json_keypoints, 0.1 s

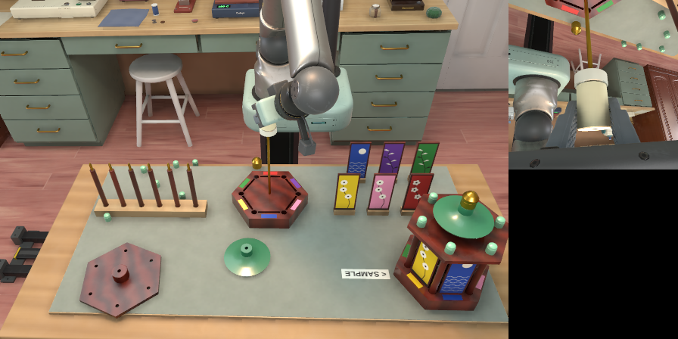R 429 -22 278, -64 -37 -67, 50 -87 0, 33. Camera 1188 8 820, -74 -6 -67, -5 100 -4
{"arm": {"points": [505.4, 23.1, 358.1, 415.4, 1.1, 277.4, 441.9, -44.6, 277.6]}}

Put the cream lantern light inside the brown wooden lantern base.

{"arm": {"points": [505.3, 23.1, 349.2, 423.5, -12.9, 268.5, 433.8, -30.6, 268.6]}}
